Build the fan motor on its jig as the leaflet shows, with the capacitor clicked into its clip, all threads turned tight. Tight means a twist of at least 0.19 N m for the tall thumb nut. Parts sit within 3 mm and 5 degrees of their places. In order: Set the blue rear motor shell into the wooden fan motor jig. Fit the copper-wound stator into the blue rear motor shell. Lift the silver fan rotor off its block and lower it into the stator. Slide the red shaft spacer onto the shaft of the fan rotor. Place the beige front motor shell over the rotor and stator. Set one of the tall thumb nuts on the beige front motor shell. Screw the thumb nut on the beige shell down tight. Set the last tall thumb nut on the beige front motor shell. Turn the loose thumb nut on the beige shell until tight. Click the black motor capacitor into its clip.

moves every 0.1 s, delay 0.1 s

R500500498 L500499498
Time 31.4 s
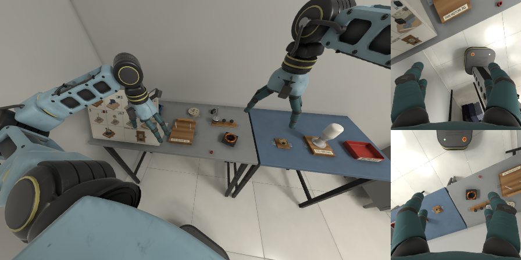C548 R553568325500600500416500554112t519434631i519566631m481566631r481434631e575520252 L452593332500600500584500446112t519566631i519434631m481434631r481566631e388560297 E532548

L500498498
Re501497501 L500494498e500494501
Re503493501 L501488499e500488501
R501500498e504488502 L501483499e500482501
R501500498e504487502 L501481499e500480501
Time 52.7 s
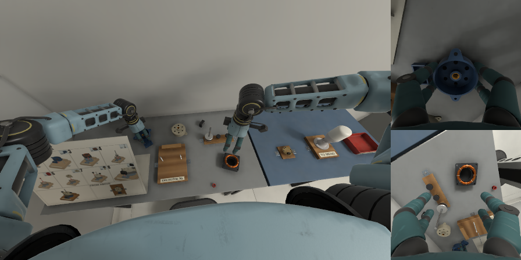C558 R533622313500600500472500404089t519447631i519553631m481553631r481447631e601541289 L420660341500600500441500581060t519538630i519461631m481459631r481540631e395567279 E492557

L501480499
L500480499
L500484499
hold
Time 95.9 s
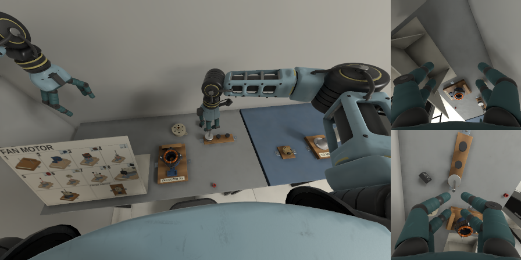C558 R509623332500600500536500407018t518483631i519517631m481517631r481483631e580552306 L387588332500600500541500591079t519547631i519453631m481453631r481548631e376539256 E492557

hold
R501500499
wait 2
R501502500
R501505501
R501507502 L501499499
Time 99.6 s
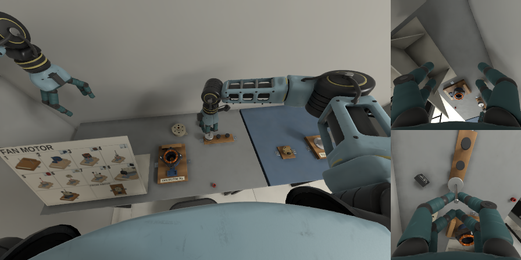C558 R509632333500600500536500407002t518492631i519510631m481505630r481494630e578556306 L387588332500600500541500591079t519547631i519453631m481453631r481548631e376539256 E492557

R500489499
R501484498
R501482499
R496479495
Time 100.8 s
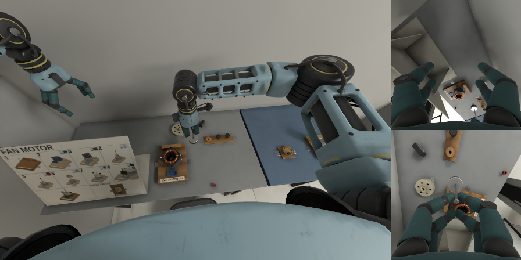C558 R484614316501600500536500407002t518492631i519510631m481505630r481494630e560550310 L387588332500600500541500591079t519547631i519453631m481453631r481548631e376539256 E492557

R445487462
R449490465
R456495469
R469501477
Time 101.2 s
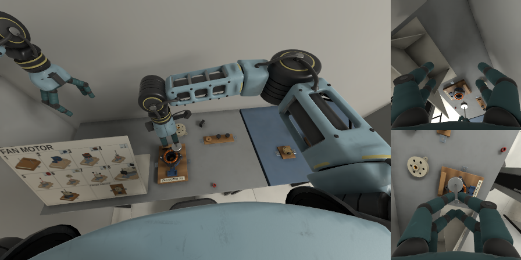C558 R467611305501600500536499407002t518492631i519510631m481505630r481494630e542548310 L387588332500600500541500591079t519547631i519453631m481453631r481548631e376539256 E492557

R484506486
R495507494
R500505498
hold
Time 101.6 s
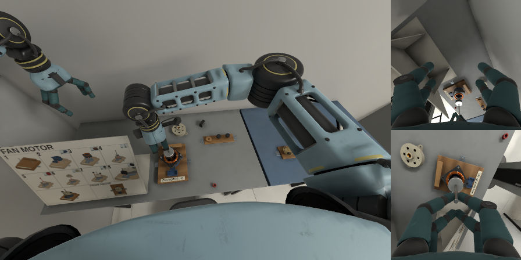C558 R462613302500600500536499407002t518492631i519510631m481505630r481494630e538549309 L388588332500600500541500591079t519547631i519453631m481453631r481548631e376539256 E492557

R501501499
hold
R501500499501500500500
hold
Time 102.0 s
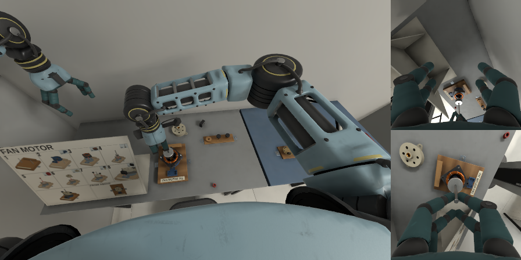C558 R462614302500600500536500407002t518492631i519510631m481505630r481494630e538550309 L387588332500600500541500591079t519547631i519453631m481453631r481548631e376539256 E492557

hold
hold
R501503500
R501507500499500499500
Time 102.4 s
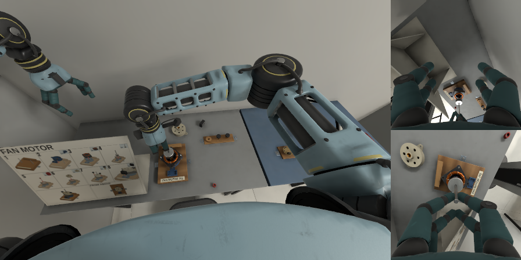C558 R462614302500600500536500407002t518492631i519510631m481505630r481494630e538550309 L387588332500600500541500591079t519547631i519453631m481453631r481548631e376539256 E492557

R501510501499500498500
R501511501499500497500
R501511501
R501511500
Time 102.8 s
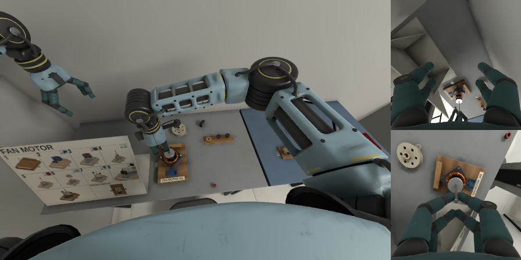C558 R462618303503600499536498407002t518492631i519510631m481505630r481494630e536552309 L387588332500600500541500591079t519547631i519453631m481453631r481548631e376539256 E492557

R501510499
R502510499
R502510499
R501510499
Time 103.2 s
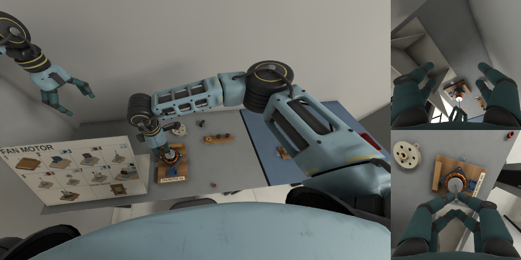C558 R462622303503600499536498407002t518492631i519510631m481505630r481494630e536553309 L388588332500600500541500591079t519547631i519453631m481453631r481548631e376539256 E492557

R501510499
R501510499500500500500
R501510499
R501510499
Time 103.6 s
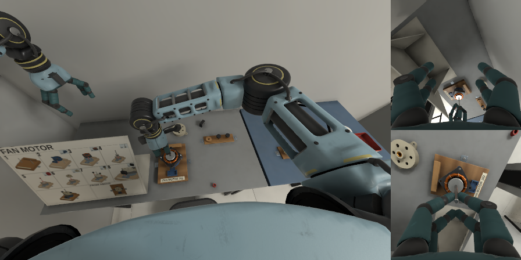C558 R462626303503600499536498407002t518492631i519510631m481505630r481494630e535555308 L388588332500600500541500591079t519547631i519453631m481453631r481548631e376539256 E492557

R501509499
R501508499
hold
hold
